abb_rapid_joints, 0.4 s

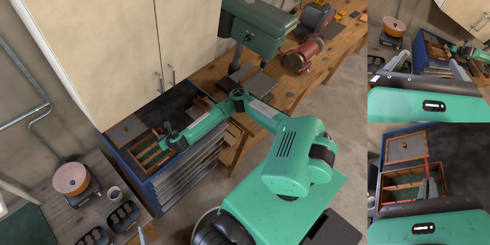R joints 71 13 -94 100 -158 85 92, 631 47 92, 74 1 -67, 1 -100 0, 4. L joints -27 11 71 143 -82 79 -14, 302 439 247, 90 -35 -27, -24 -90 37, 110. Torso joints 803. Base. Camera 86 355 1134, 43 -37 -83, -66 -75 -1
T_ROB_R: MoveAbsJ [71.0,13.4,-94.3,99.8,-158.2,84.6,92.2], vmax, fine, tool0;
T_ROB_R: g_MoveTo 4.1;
T_ROB_L: MoveAbsJ [-27.4,10.8,71.2,143.4,-81.9,79.1,-14.1], vmax, fine, tool0;
T_ROB_L: g_MoveTo 110.0;
Set_torso [802.5];
Set_base [0.0,0.0,0.0];

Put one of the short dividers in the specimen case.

T_ROB_R: MoveAbsJ [73.1,11.7,-96.5,98.7,-156.1,83.9,94.4], vmax, fine, tool0;
T_ROB_R: g_MoveTo 0.4;
T_ROB_L: MoveAbsJ [-27.4,10.9,71.3,143.5,-81.9,79.1,-14.1], vmax, fine, tool0;
